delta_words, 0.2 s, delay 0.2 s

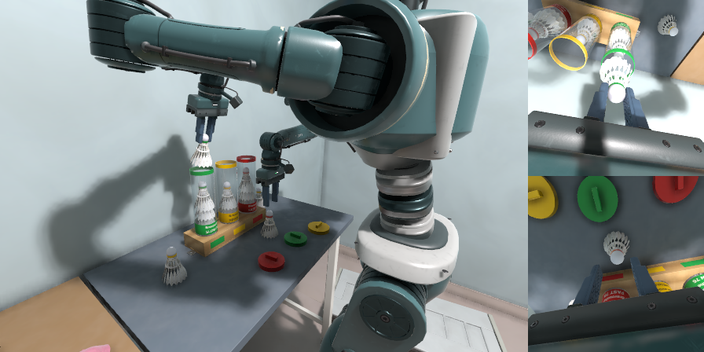R 22 327 788, -1 100 -1, -58 -1 -81, 44. L -179 96 713, -25 95 17, -60 -1 -80, 24. Base. Camera 461, 0 29 96, 100 0 0

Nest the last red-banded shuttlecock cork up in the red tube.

R left 4 down 44 away 3 tipaway 0 close 22 L right 4 down 19 near 5 tipaway 1 tipleft 1 close 4
